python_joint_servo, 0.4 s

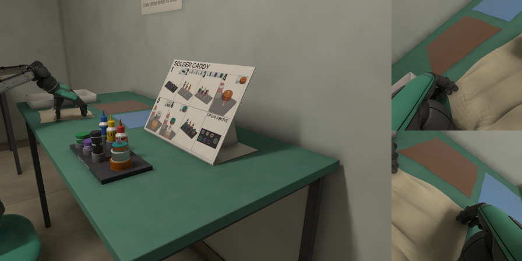R joints -1 19 -23 113 -1 -68 38, 434 -137 20, 2 9 -100, 99 -10 2, 89, tips 15 -6 124, 21 98 125, 4 99 125, -12 99 121, -28 99 105. L joints 22 26 -46 101 12 -63 43, 471 52 19, 1 -9 -100, -99 17 -2, 83, tips 15 2 126, 21 -96 126, 4 -97 126, -13 -94 122, -28 -95 107. Torso joints 348. Base. Camera 70 -1418 334, 62 72 -30, 76 -65 0
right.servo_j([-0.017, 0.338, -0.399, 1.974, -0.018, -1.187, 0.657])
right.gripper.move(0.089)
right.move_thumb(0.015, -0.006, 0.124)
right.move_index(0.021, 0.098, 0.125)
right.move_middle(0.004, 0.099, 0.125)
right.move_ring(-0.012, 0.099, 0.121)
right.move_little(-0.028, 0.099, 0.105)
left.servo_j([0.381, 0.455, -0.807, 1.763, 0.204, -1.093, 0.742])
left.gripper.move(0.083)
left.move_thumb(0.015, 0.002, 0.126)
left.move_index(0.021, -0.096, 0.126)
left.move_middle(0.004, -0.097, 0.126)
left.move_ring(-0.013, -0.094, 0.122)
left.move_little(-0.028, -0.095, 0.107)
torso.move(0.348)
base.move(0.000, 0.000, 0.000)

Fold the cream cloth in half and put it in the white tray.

right.servo_j([-0.001, 0.337, -0.395, 1.979, -0.002, -1.217, 0.648])
right.gripper.move(0.088)
right.move_thumb(0.015, -0.005, 0.124)
right.move_index(0.021, 0.099, 0.126)
right.move_middle(0.004, 0.098, 0.126)
right.move_little(-0.027, 0.098, 0.105)
left.servo_j([0.392, 0.453, -0.802, 1.772, 0.230, -1.125, 0.734])
left.gripper.move(0.087)
left.move_thumb(0.015, 0.004, 0.124)
left.move_index(0.021, -0.098, 0.126)
left.move_middle(0.004, -0.098, 0.125)
left.move_ring(-0.013, -0.099, 0.122)
left.move_little(-0.028, -0.099, 0.105)
base.move(0.000, 0.000, -0.001)
